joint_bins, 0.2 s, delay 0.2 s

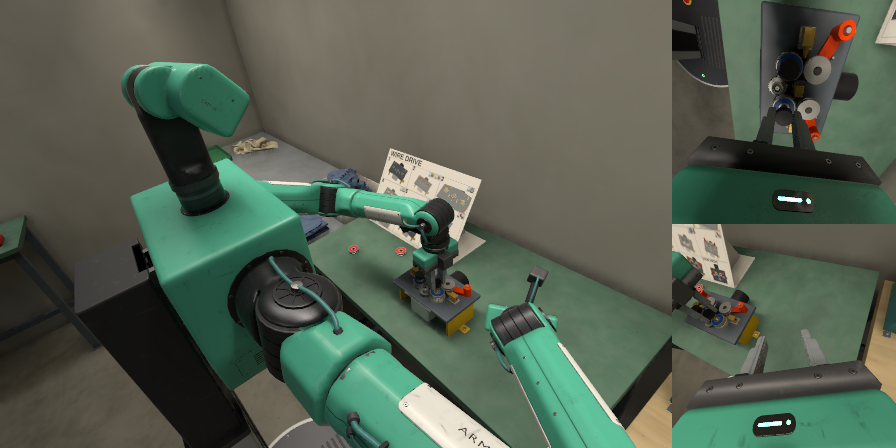R joints 81 85 -105 134 -138 31 40, 490 -302 219, 63 39 -67, 52 -85 -1, 50. L joints 61 9 -76 96 -118 100 167, 502 -65 143, -1 0 -100, 100 -6 -1, 24. Torso joints 778. Base. Camera -4 -575 851, 37 74 -56, 82 -54 -18

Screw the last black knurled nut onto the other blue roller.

128 128 128 128 128 128 128 116 128 128 128 128 127 127 128 32 128 128 128 128
